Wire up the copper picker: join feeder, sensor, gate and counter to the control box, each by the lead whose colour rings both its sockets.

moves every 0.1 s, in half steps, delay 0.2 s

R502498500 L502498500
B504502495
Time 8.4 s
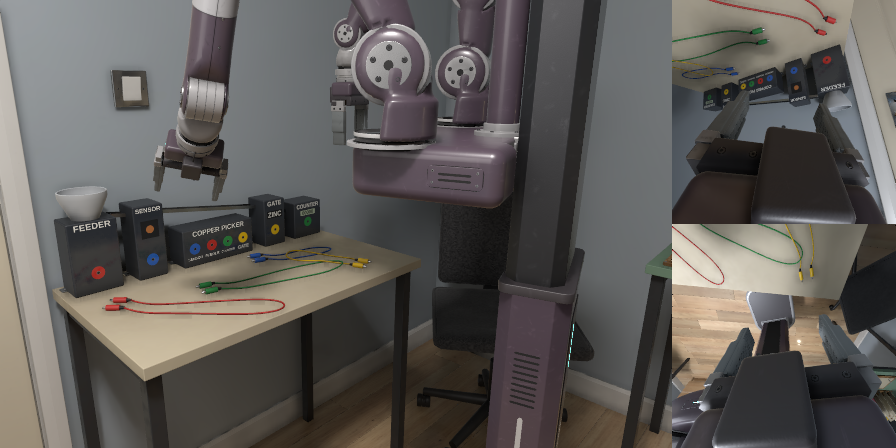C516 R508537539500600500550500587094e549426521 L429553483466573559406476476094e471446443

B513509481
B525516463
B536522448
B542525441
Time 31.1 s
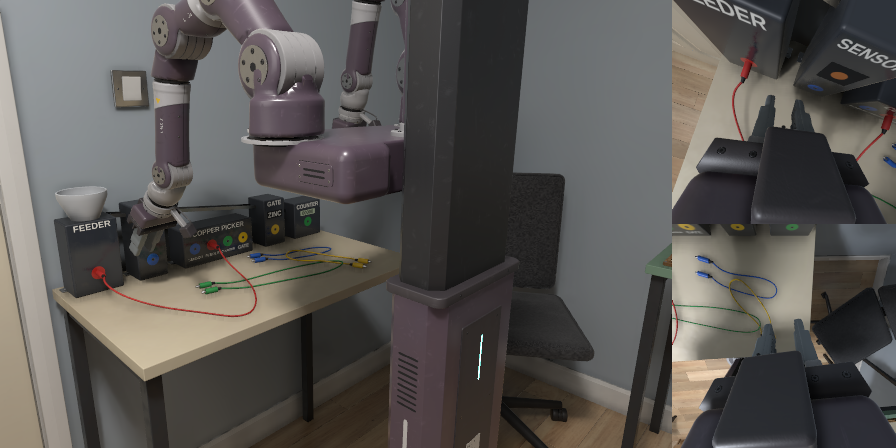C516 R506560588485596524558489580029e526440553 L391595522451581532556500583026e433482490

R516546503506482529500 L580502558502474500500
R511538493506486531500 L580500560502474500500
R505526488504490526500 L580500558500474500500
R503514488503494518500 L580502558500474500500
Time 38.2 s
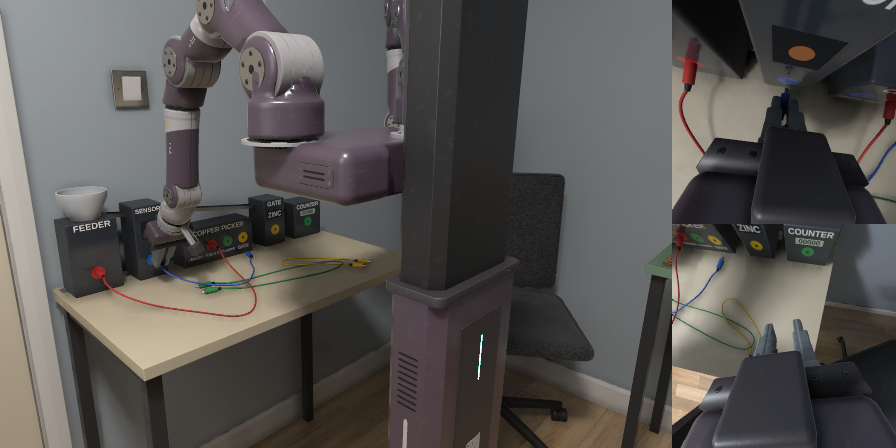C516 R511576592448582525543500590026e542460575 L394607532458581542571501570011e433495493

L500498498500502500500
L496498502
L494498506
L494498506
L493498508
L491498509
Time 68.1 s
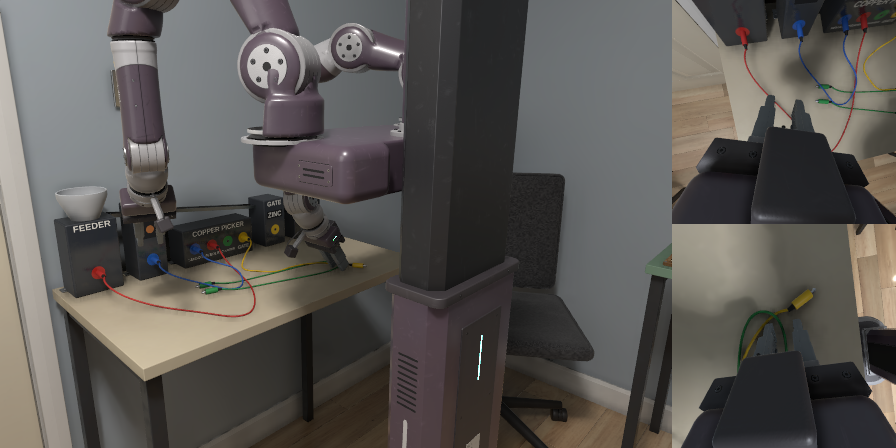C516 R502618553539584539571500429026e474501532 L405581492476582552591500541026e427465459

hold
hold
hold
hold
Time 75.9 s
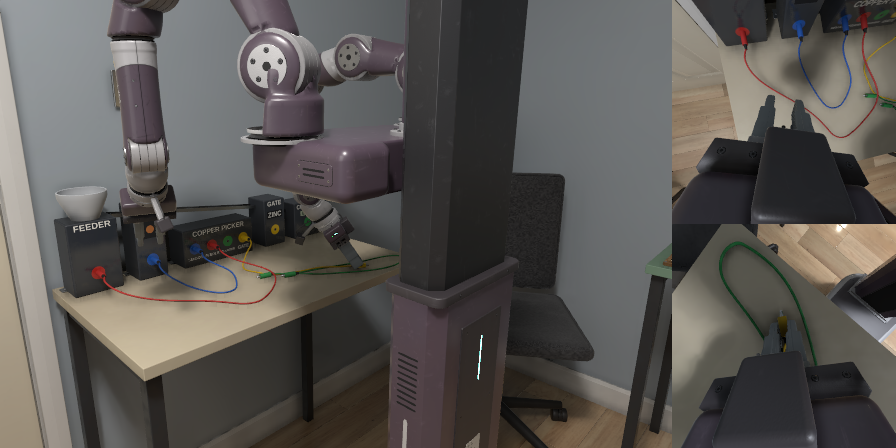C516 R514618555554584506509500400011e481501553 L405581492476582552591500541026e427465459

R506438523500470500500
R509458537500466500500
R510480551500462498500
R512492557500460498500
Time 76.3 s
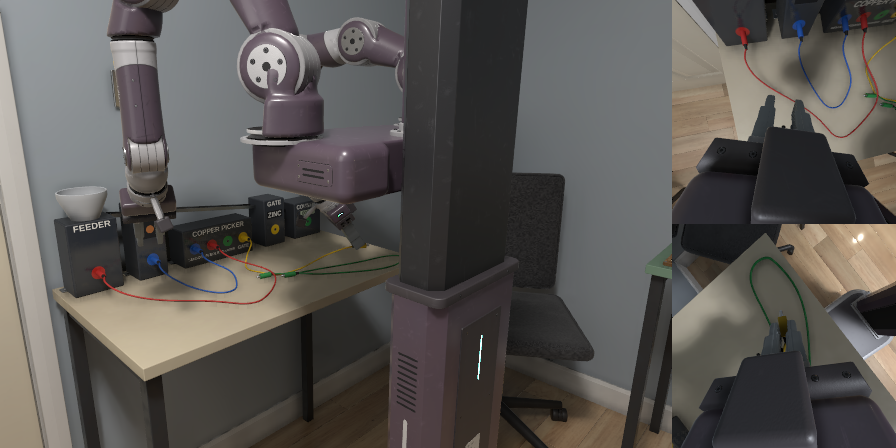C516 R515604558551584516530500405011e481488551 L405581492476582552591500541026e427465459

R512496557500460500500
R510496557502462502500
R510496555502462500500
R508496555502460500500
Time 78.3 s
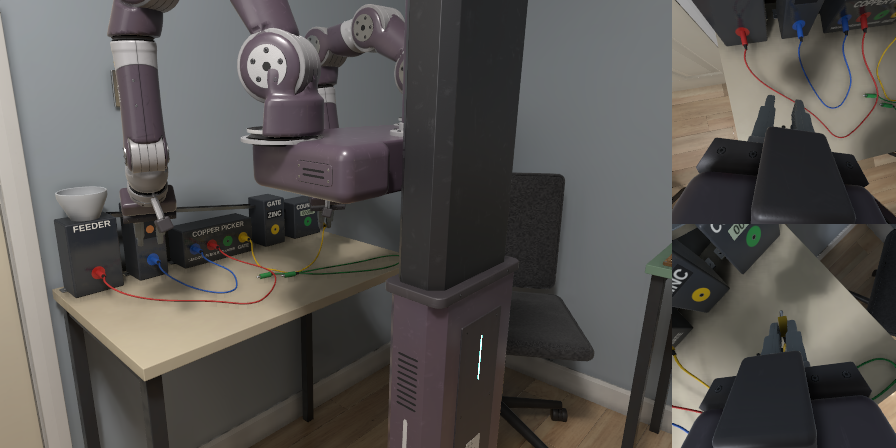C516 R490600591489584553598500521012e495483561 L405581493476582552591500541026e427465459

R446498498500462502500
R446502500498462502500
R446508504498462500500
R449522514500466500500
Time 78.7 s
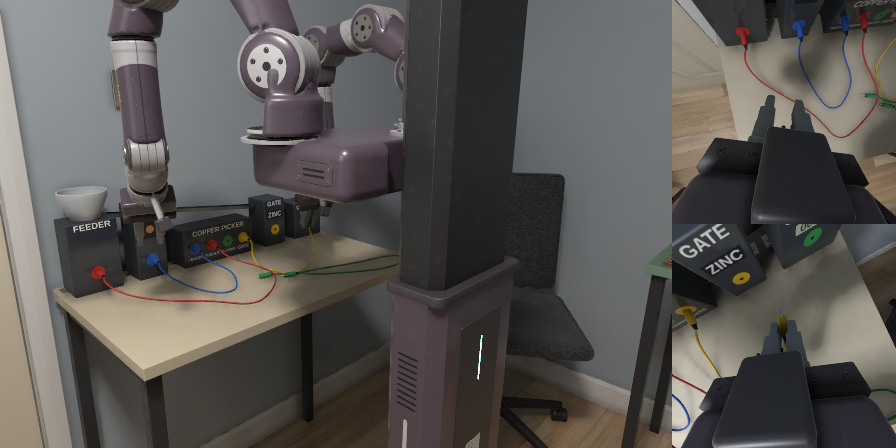C516 R477600591474584548588499548012e494483561 L405581492476582552591500541026e427465459

R454536525500470502500
R462528529500480502500
R472514526500490502500
R478504522
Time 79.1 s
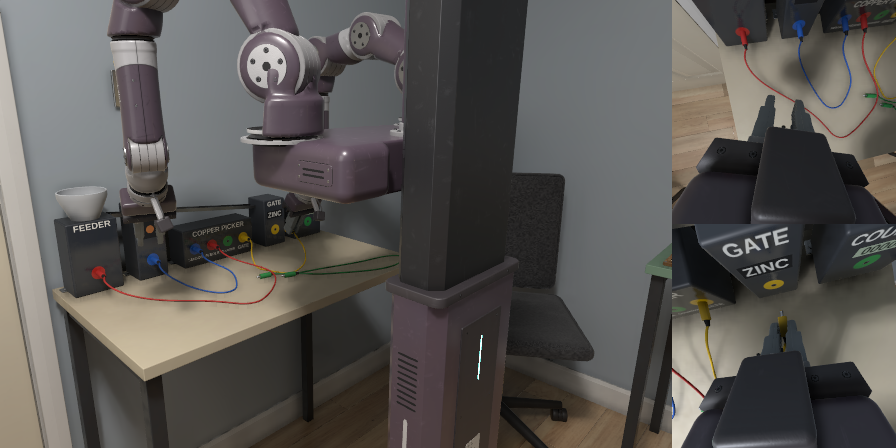C516 R466606594463584540573499568012e494488564 L405581492476582552591500541026e427465459

R485500517
R491496511
hold
hold
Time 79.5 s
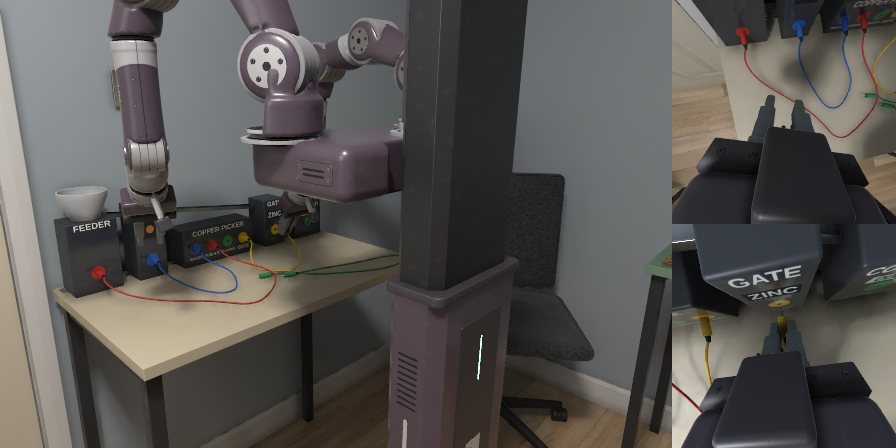C516 R461607599462584539571500570012e494491565 L405581492476582552591500541026e427465459

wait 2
R498498500
R496498500
R496498502
R496498506500498500500
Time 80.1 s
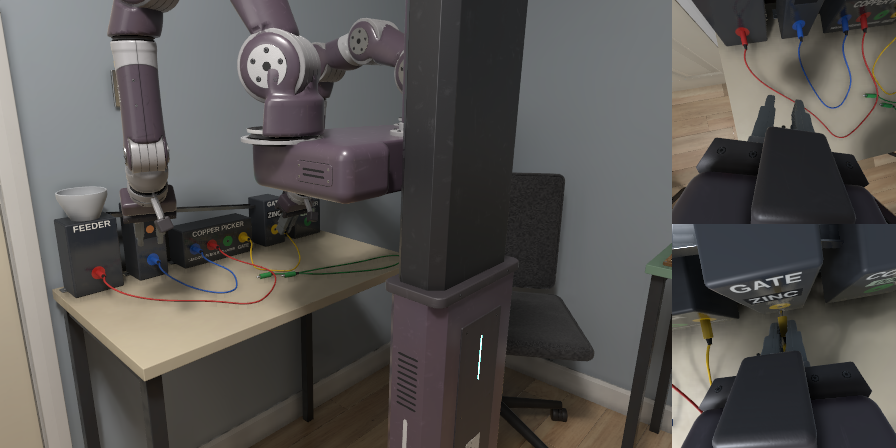C516 R461607600462584539571500570012e494491565 L405581493476582552591500541026e427465459

R493498510
R491498509
R487496513
R483496519
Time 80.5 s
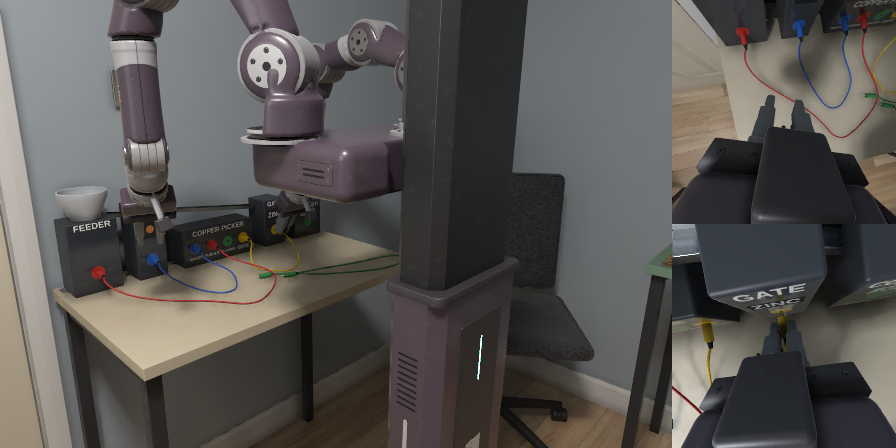C516 R459607601462584539571500571012e494492566 L405581492476582552591500541026e427465459

R476496524
R476494524
R478494522
hold
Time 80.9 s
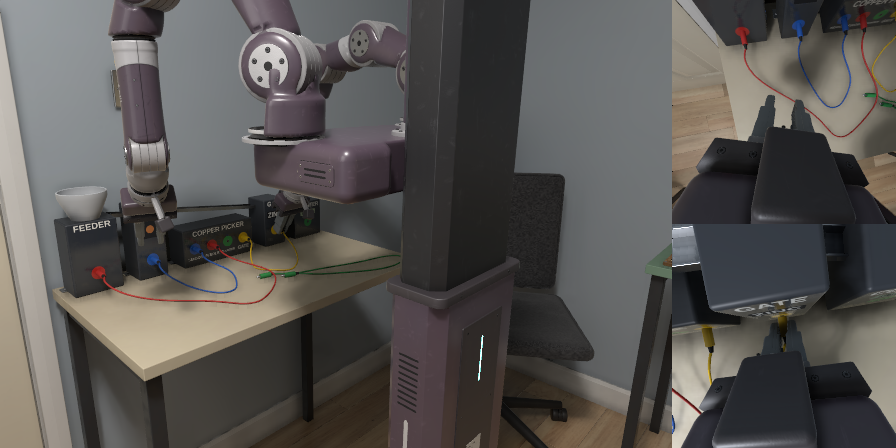C516 R458607602463585538571500570012e494492566 L405581492476582552591500541026e427465459

hold
hold
R489494513
R496494506
R500496500
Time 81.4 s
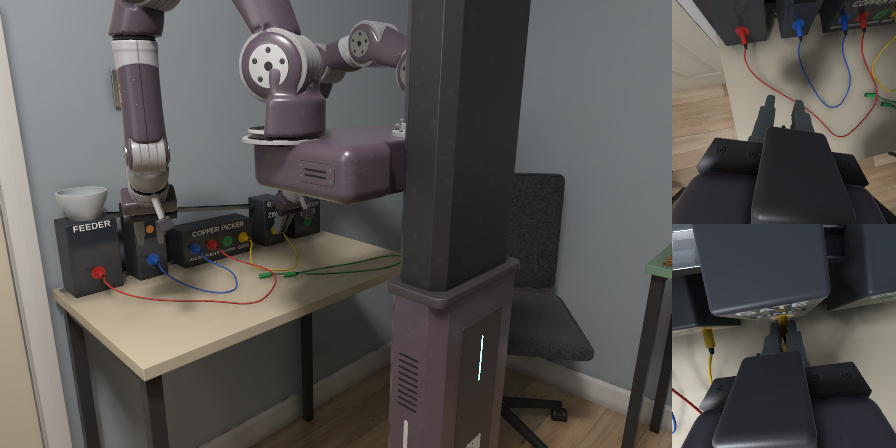C516 R458607602464586537571500570012e493492566 L405581492476582552591500541026e427465459

R502496496
R504496496
hold
R504496496500500500500
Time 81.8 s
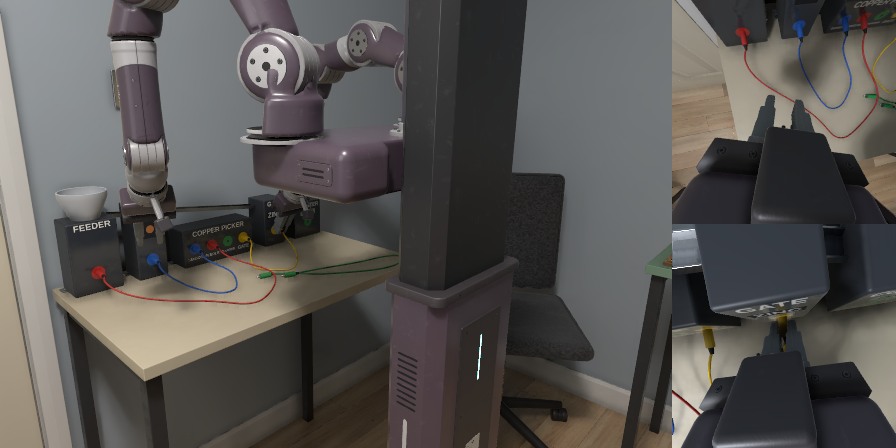C516 R458607602462584539571500570012e494492566 L405581493476582552591500541026e427465459

hold
R504496496500500500515
L502498498
R504496496
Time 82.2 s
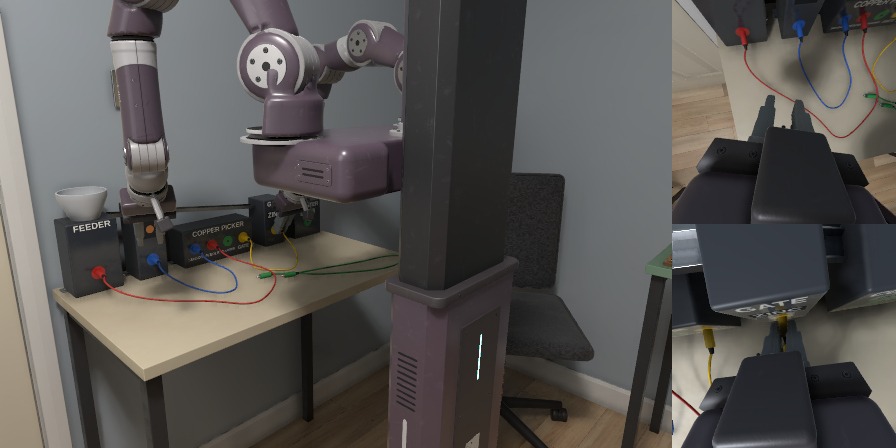C516 R458607602462584539571500570012e494492566 L405581493476582552591500541026e427465459

hold
R502494498
R513472487
R524448472500496500500
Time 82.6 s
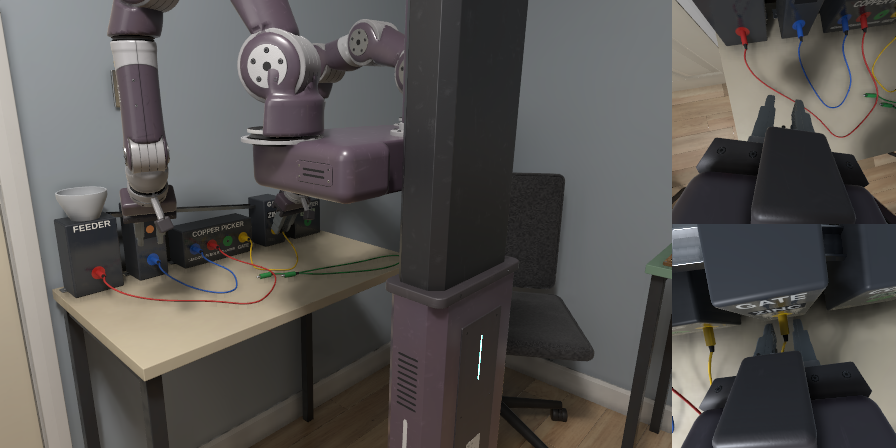C516 R458607601462584539571500570027e494492565 L405581492476582552591500541026e427465459

R527444454500484500500
R526456440500474500500
R519478435500466500500
R511496437500462502500
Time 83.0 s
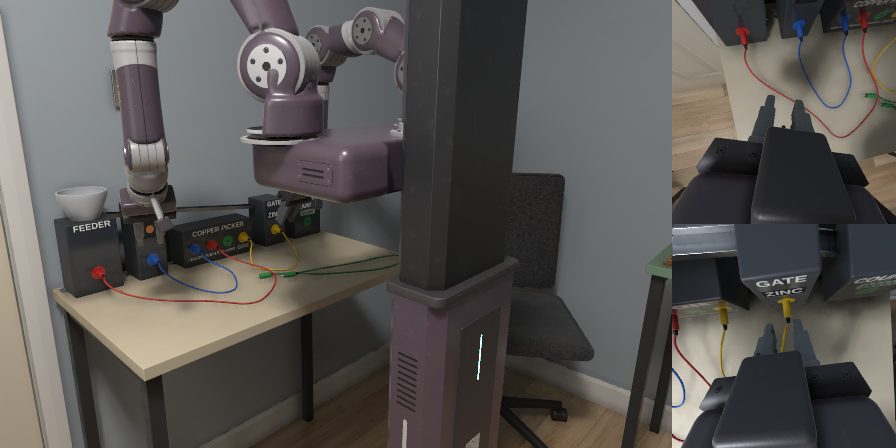C516 R463597594459584536565499576027e496482564 L405581492476582552591500541026e427465459

R508502440498462502500
R511502439498460500500
R513502437500460500500
R513502439500460502500
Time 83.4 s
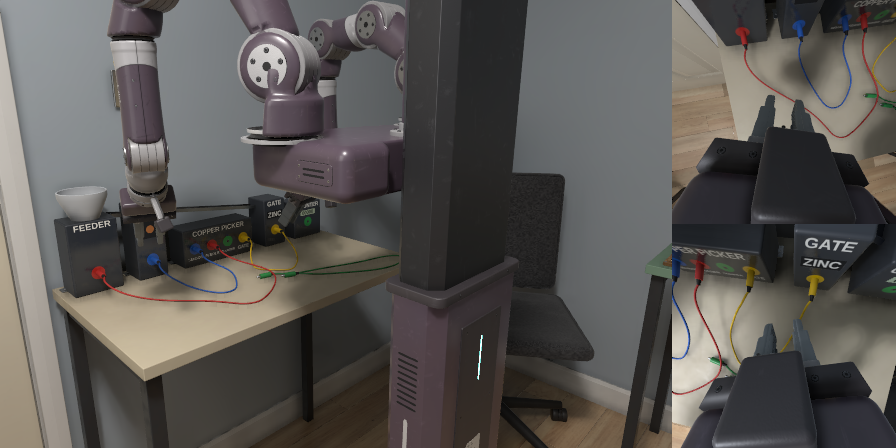C516 R465596581451584523542500591027e498479563 L405581493476582552591500541026e427465459

R513504439498460502500
R511504439498460502500
R513504437500460500500
R513502439500462500500
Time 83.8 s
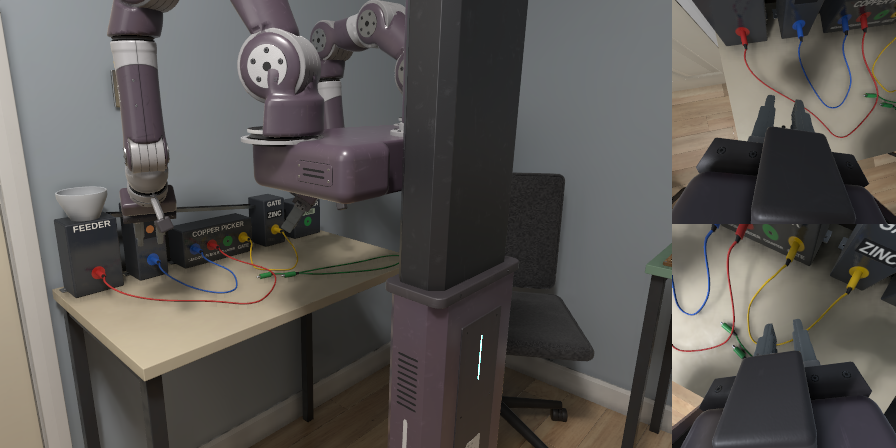C516 R468597567445583508514500599027e499479564 L405581492476582552591500541026e427465459

R511502439498462502500
R513506439498460502500
R514516441500464500500
R514528441500466500500
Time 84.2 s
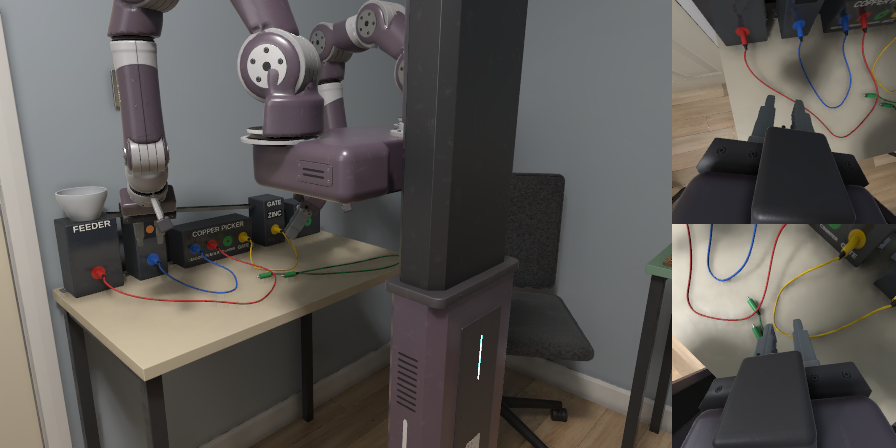C516 R470598554445583492484500599027e498481563 L405581492476582552591500541026e427465459

R514536449498472502500
R511540459498480500500e482548505 Le502500500
R508524477500490500500
R505506492500496500500
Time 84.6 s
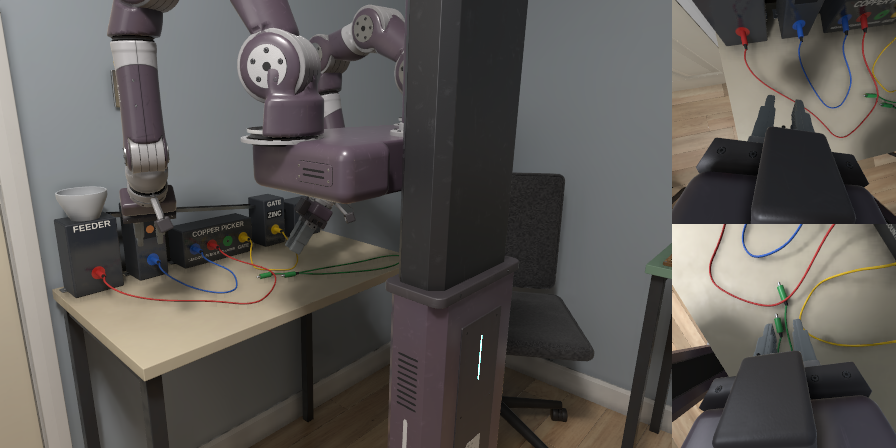C516 R473605542449583479462500592027e496487562 L405581492476582552591500541026e427465459

hold
hold
hold
R500522498500500500491
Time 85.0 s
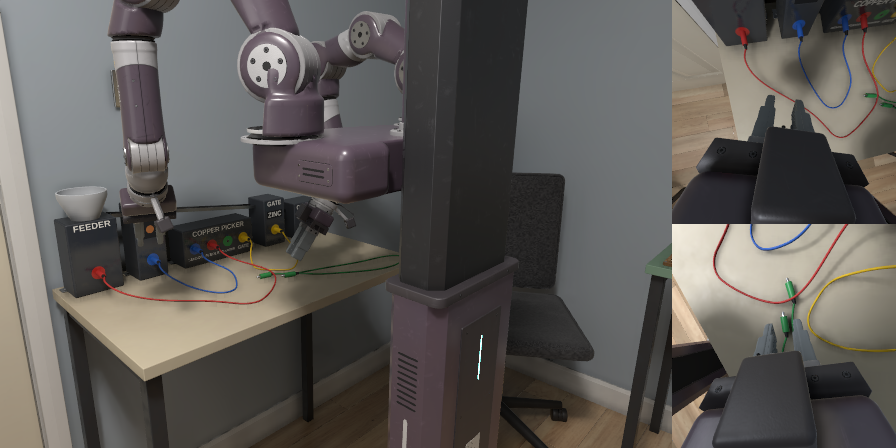C516 R473607540450583477459500591027e494491562 L405581492476582552591500541026e427465459

R498542496500498500500
R498544494
R498536496
R503520492
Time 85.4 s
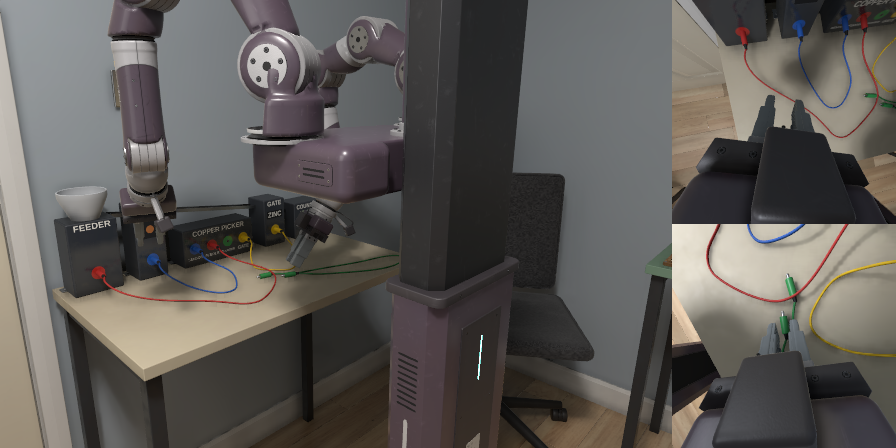C516 R473613540450583476458500591018e493496562 L405581492476582552591500541026e427465459

R507504488
R507498488
R507498488
R505506492
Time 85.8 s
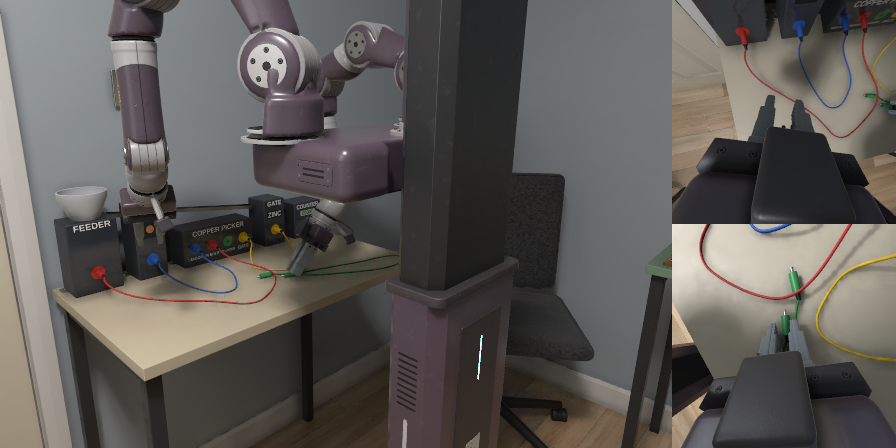C516 R473617538450583476458500591018e493501561 L405581492476582552591500541026e427465459

R502514496
R502510498
hold
R502508498500500500482
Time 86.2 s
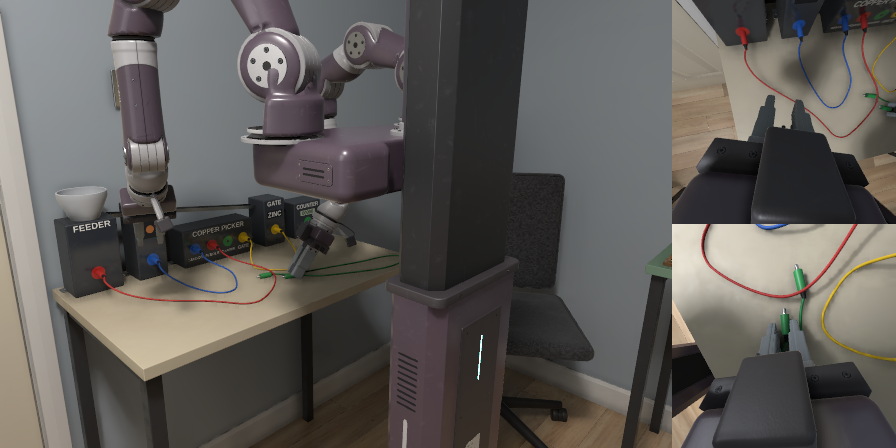C516 R473618537450583477458500591018e492502560 L405581492476582552591500541026e427465459

hold
hold
hold
hold
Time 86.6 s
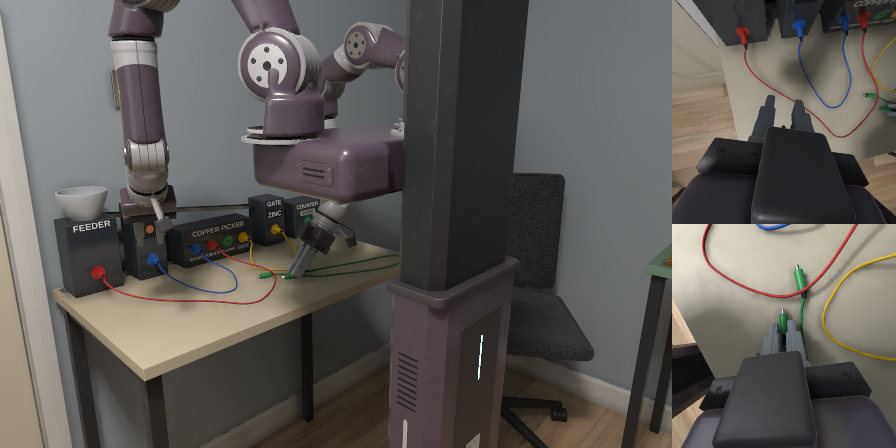C516 R474618537449583476458500591012e493503560 L405581492476582552591500541026e427465459

hold
R502478500500508498500
R500450504500516498500
R497434518502524500500
R500438532500528502500
R496454558500532502500
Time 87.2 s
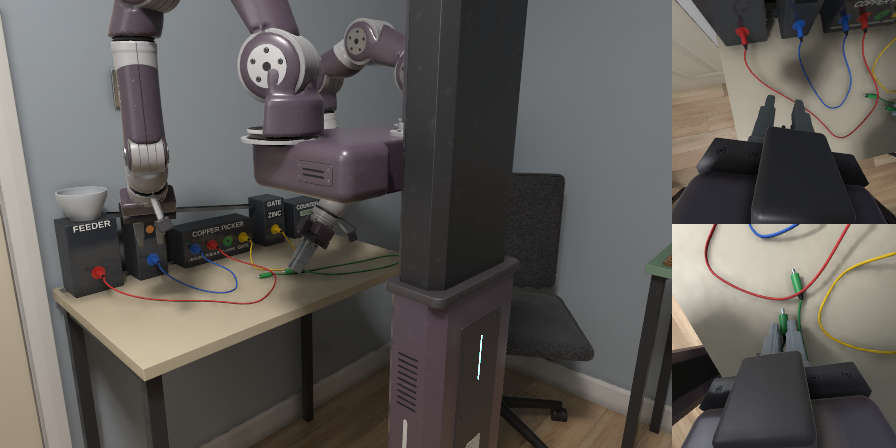C516 R473613537449583480463500593011e492497559 L405581493476582552591500541026e427465459

R492474582500534500500
R493488596500536500500
R497492598500536500500
R505494597500536500500
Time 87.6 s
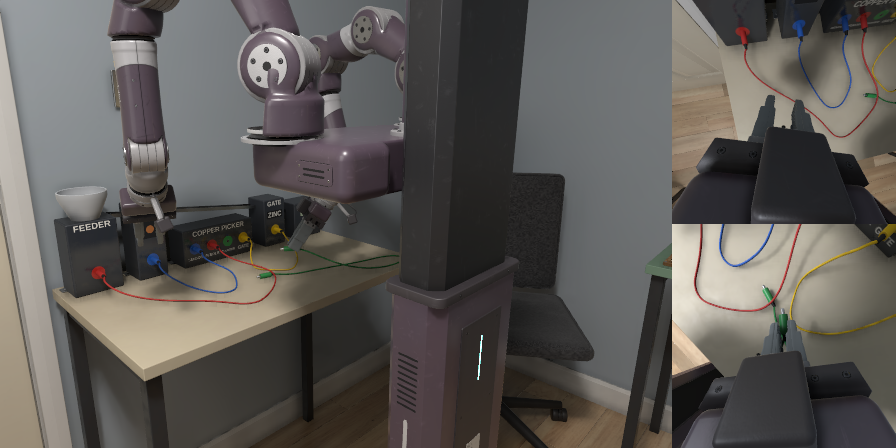C516 R472603549445583492486500599011e496487562 L405581492476582552591500541026e427465459

R515494595502536500500
R525494592502536498500
R531494591502536498500
R538494589500536500500
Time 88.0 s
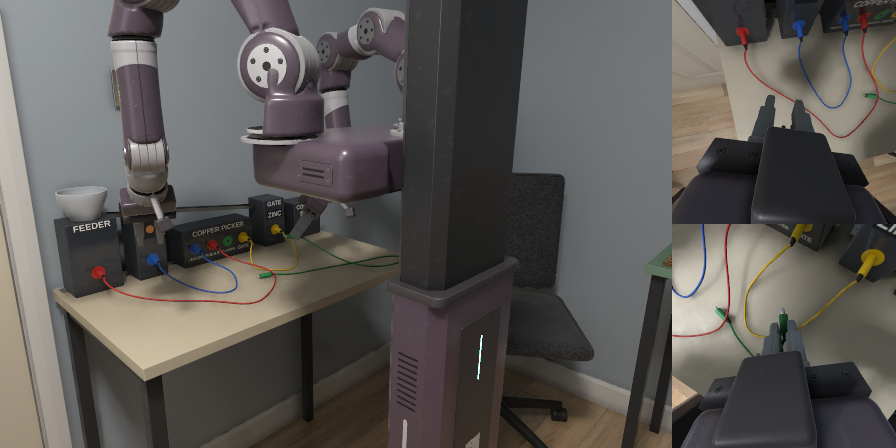C516 R473602571445583507513500599011e503485570 L405581492476582552591500541026e427465459

R544494587500536500500
R550494588502536500500
R550494586502536498500
R542502583500536498500
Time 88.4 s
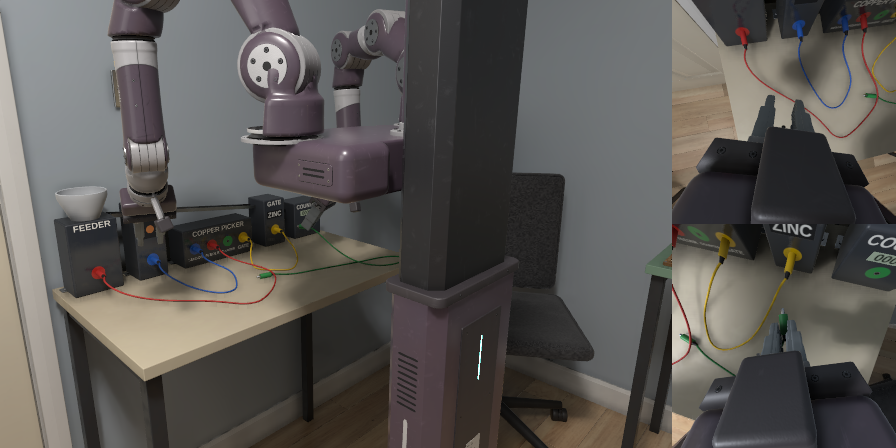C516 R480601591449583521539501592011e512484576 L405581492476582552591500541026e427465459

R530512576500534500500
R513526569502530500500
R494534560502526498500
R485526543500516498500
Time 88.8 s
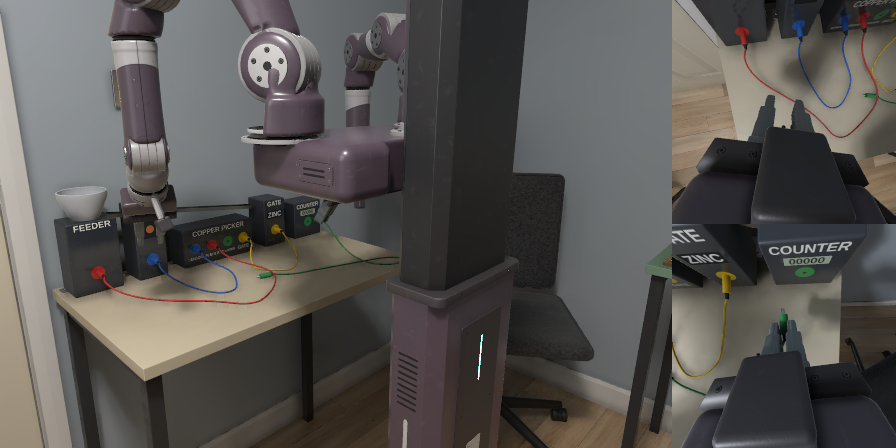C516 R489602609456583534562501579011e519485580 L405581492476582552591500541026e427465459

R482510529502506500500
R483502519502502500500
R483498515
R489498507
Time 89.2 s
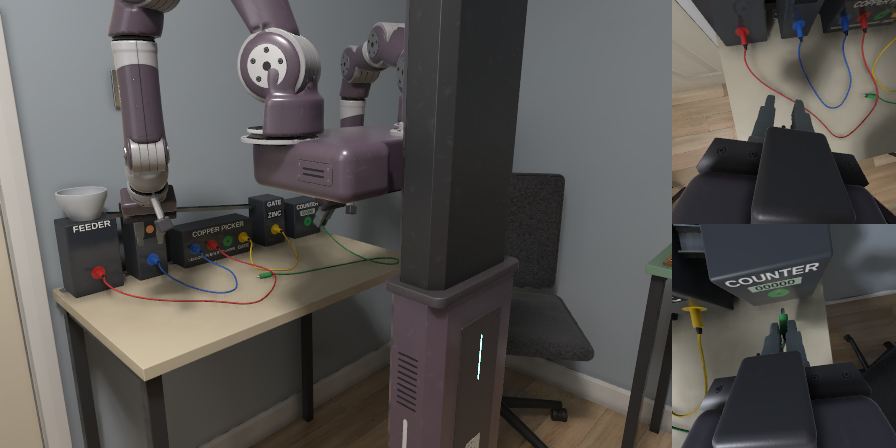C516 R487607620461583540571500570011e516492581 L405581493476582552591500541026e427465459

hold
hold
hold
hold
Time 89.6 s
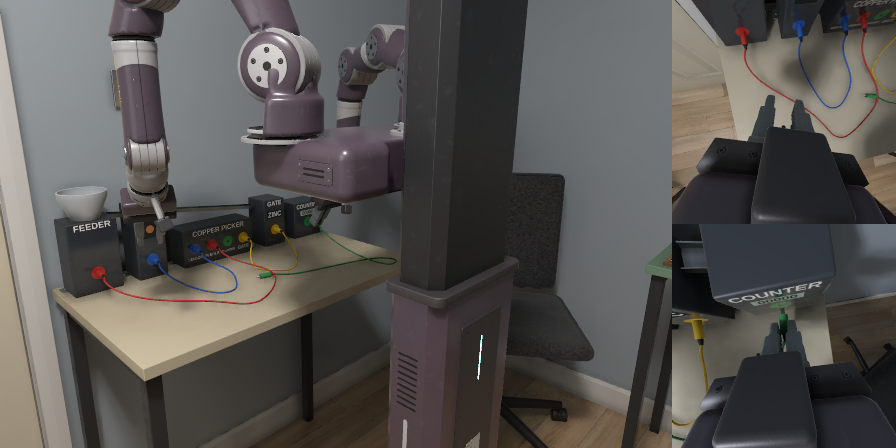C516 R484607622461583540571500570011e515493581 L405581493476582552591500541026e427465459

R500496498
hold
R498496502
R496498504
R491498507
R489498509
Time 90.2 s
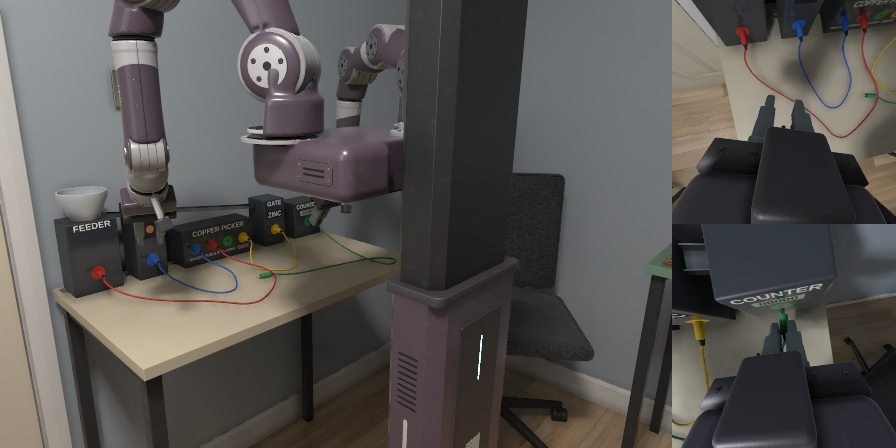C516 R484607622461583540571500570011e515493581 L405581493476582552591500541026e427465459

R487496513
R485494519
R480494523
R476494526
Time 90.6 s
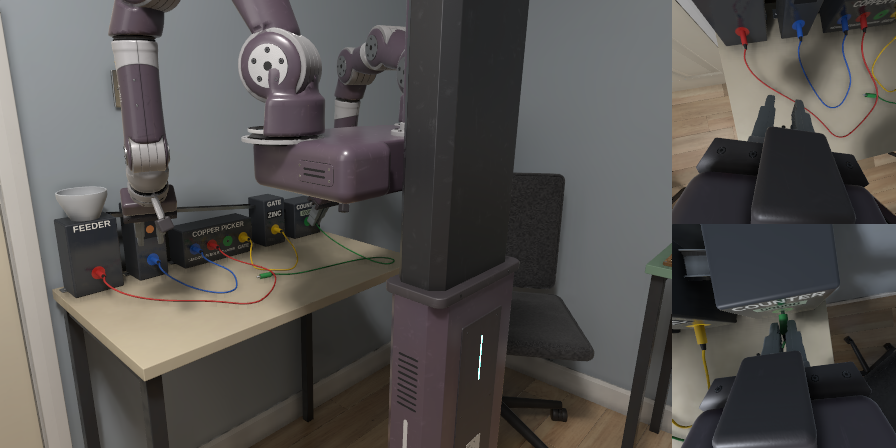C516 R483607623462584539572500570011e514493581 L405581492476582552591500541026e427465459

R476494526
R482494521506498504500
hold
hold
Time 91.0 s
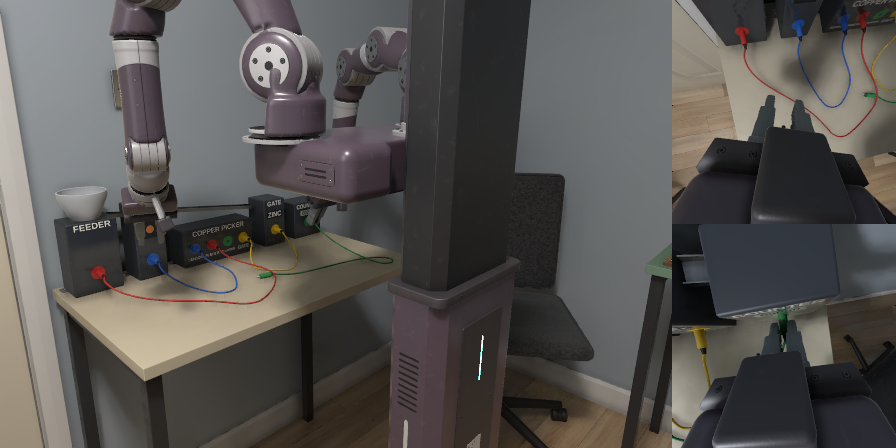C516 R482607624463585538572500570012e513494581 L405581492476582552591500541026e427465459

R489494511
R496494506
R500494500
R502496496
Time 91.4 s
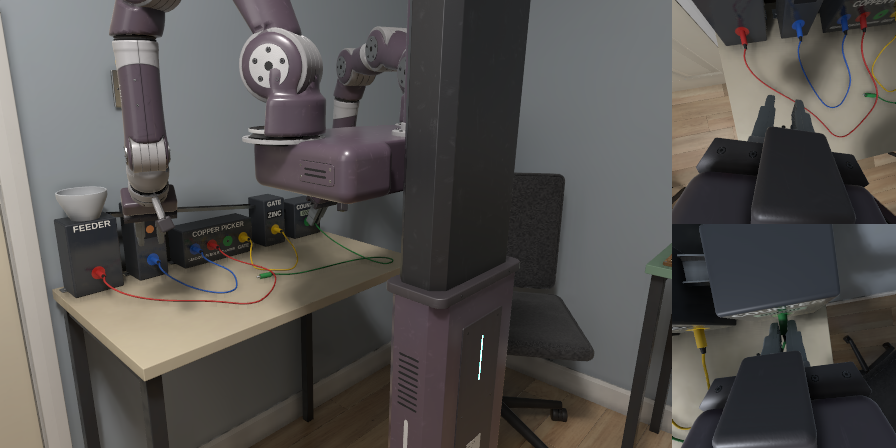C516 R482607624463584539571500570012e513494581 L405581492476582552591500541026e427465459

R502496496
hold
hold
hold
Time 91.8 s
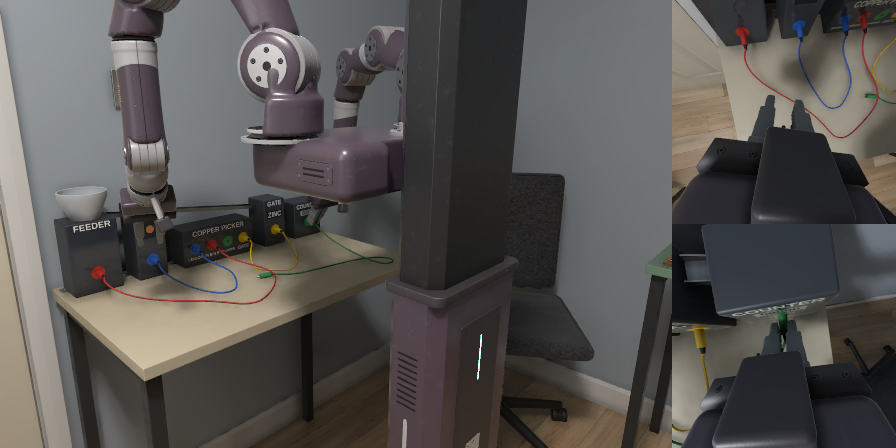C516 R482607624461583540571499570012e514493581 L405581493476582552591500541026e427465459

R502496496500500500515 L527508512500506500500
R504492494 L556518530500510500500
R513472485500498500500 L575522542500514500500
R520452473500496502500 L585524548500516500500
R517444457500488502500 L589528549500518500500
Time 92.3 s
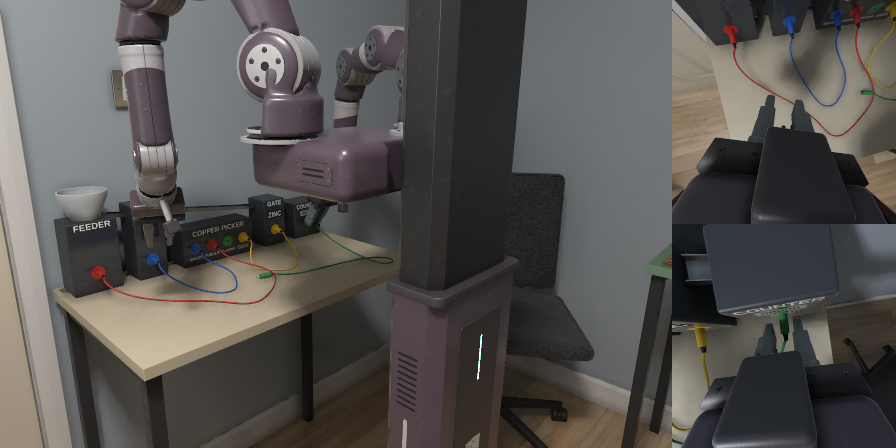C516 R482606624461583540571499570027e514493581 L410583496478582553593500538026e429467462

R512450441500478500500 L591528549500518500500
R501468434500470500500 L589528549502518500500
R493488433500466500500 L589528549502518498500
R489498435498464502500 L589528551500518498500
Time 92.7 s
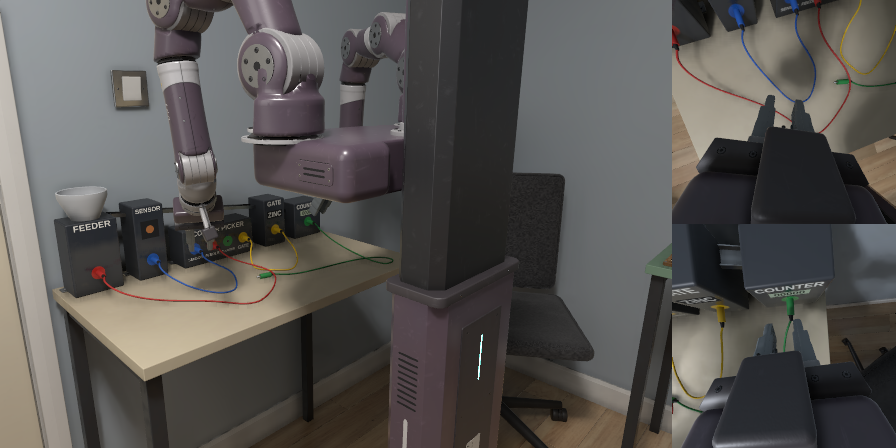C516 R486596615458583537565499576027e517481579 L429590507485582555597501526026e436473476

R487498435498464502500 L589528551500518500500
R487498435500464502500 L587532548502516500500
R489498433500464502500 L579540544502514498500
R489498433500464500500 L561550537500512498500
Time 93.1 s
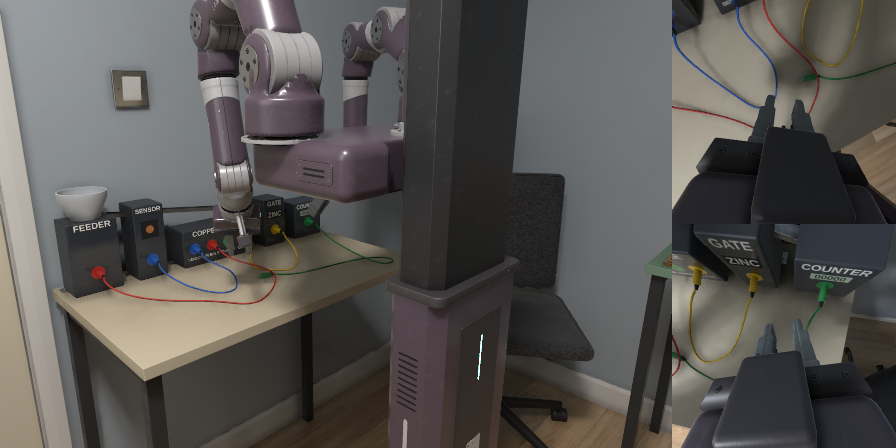C516 R484595601450583524543500590027e517478578 L448596518492582556599501513026e450480490

R487498435500464500500 L542558531
R487498435500464502500 L526556522
R489498435498464502500 L515550513502502500500
R489498433498464502500 L508538507
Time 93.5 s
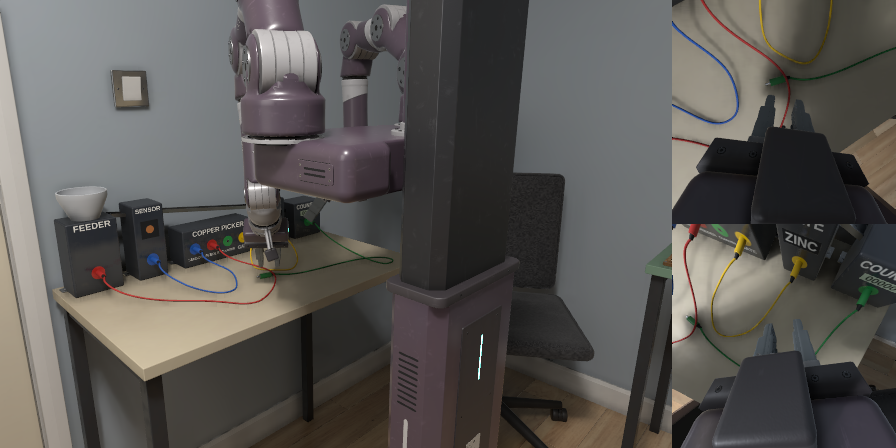C516 R481594587445583510518499598027e516478576 L462607527497582557600500505026e462491499

R489496433500464502500 L502528500
R489496433500464500500 L500516498
R489498435500464500500 L500510498500500498473
R491498435500464502500
